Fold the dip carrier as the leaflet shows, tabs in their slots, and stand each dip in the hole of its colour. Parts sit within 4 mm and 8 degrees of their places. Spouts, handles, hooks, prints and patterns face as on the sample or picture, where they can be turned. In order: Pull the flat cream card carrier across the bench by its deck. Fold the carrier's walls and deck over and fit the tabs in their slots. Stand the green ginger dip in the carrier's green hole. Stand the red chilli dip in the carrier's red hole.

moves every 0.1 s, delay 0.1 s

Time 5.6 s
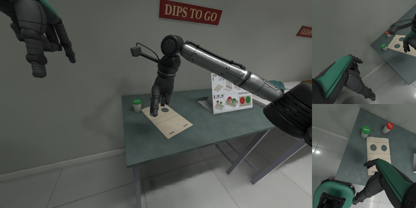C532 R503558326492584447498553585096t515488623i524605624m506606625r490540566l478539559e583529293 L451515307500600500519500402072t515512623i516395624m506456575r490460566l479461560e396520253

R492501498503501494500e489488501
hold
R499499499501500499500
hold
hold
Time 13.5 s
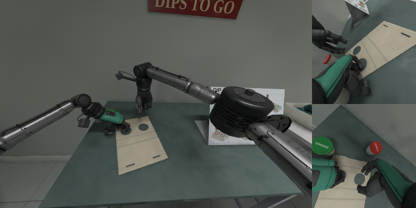C532 R487583352500587450501550587040t515519624i524575625m506574625r490541566l478539560e551534298 L462602338500600501406501465023t517480606i517426607m506456574r490460566l478461559e402561257

hold
hold
hold
Li500501500
Li500502500
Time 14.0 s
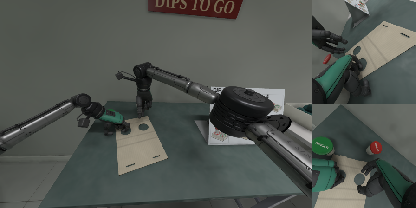C532 R487583352500587450501550587040t515519624i524575625m506574625r490541566l478539560e551534298 L462602337500600500406500465023t517480607i516426608m506456574r490460566l478461559e402561257

Lt500497500i500505500
Lt500495500
Li500505500
Li501505500
Lt501498500i501505500
Li501505500
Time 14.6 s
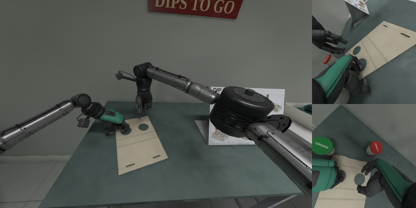C532 R487583352500587450501550587040t515519624i524575625m506574625r490541566l478539560e551534298 L462602337500600500406500465015t517475607i517432608m506456574r490460566l478461559e402561257

Lt500498499i500505500
L500500500t500497499i500505500
Lt500496500i500499500
Lt500496500
Lt500499499i500503499
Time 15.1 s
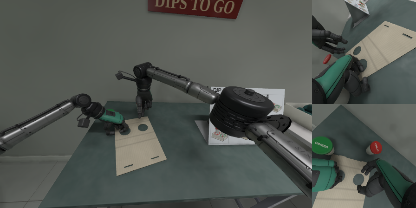C532 R487583352500587450501550587040t515519624i524575625m506574625r490541566l478539560e551534298 L462602337500600500406500465010t517472606i518438608m506456574r490460566l478461559e402561257

L500501500t500497498i501507498m500500497r500500498l501499498
Lt501494497i502510496r500500497
L500502499m500500497l501499497
L500502499m500500497r500500497
Lm500500497r500500497l500500498
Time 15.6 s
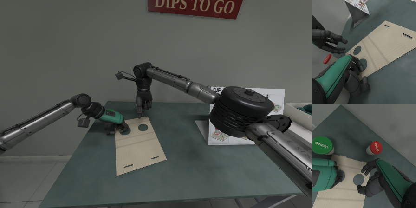C532 R487583352500587450501550587040t515519624i524575625m506574625r490541566l478539560e551534298 L462602337500600500406500465009t518471607i519438608m506456571r490460563l479460557e402561257

Lm500500497l500500498
Lm500500497r500500497l500500498
hold
Lm500500497r500499497l500499498
L500501499
R497502500 L499499498501503501500m500500497r500499498l500499498
